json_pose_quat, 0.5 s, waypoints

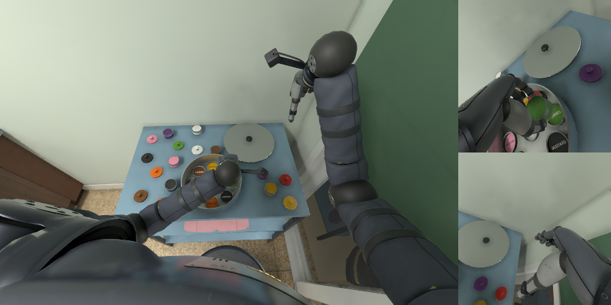R 574 -54 372, 0 0 -100, 100 0 0, 96, tips 15 -12 123, 21 106 124, 4 106 125, -13 107 122, -28 104 102. L 440 97 99, 0 0 -100, -96 -27 0, 28, tips 15 -16 124, 15 -75 126, 6 -44 63, -10 -42 56, -22 -42 51. Base. Camera 119 20 718, 55 15 -82, 27 -96 0
{"right": {"position": [0.574, -0.054, 0.372], "rotation": [0.000, -0.707, -0.707, 0.000], "gripper": 0.096, "thumb": [0.015, -0.012, 0.123], "index": [0.021, 0.106, 0.124], "middle": [0.004, 0.106, 0.125], "ring": [-0.013, 0.107, 0.122], "little": [-0.028, 0.104, 0.102]}, "left": {"position": [0.440, 0.097, 0.099], "rotation": [0.001, -0.795, 0.606, 0.000], "gripper": 0.028, "thumb": [0.015, -0.016, 0.124], "index": [0.015, -0.075, 0.126], "middle": [0.006, -0.044, 0.063], "ring": [-0.010, -0.042, 0.056], "little": [-0.022, -0.042, 0.051]}, "base": [0.000, 0.000, 0.000]}

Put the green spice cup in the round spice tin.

{"left": {"position": [0.438, 0.096, 0.063], "gripper": 0.013, "thumb": [0.016, -0.035, 0.121], "index": [0.017, -0.057, 0.122], "ring": [-0.011, -0.042, 0.056]}}
